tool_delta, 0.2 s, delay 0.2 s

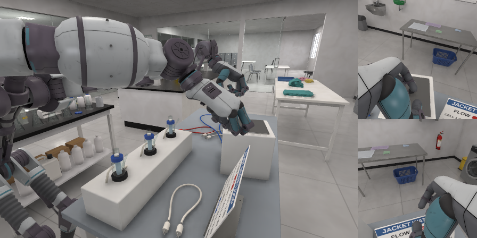R 148 208 498, 36 86 35, 56 9 -82, 19, tips 24 31 133, 25 86 135, 8 54 93. L 221 176 774, -11 80 -58, -98 -18 -6, 10, tips 24 -37 133, 26 -80 135, 8 -54 93. Base. Camera 1360, -1 33 94, 100 2 0

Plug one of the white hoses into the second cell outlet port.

R477493510503504525501t501500500i500499500m500500500 L500500500500500500501t501500500i500500500m500500500 B500500500
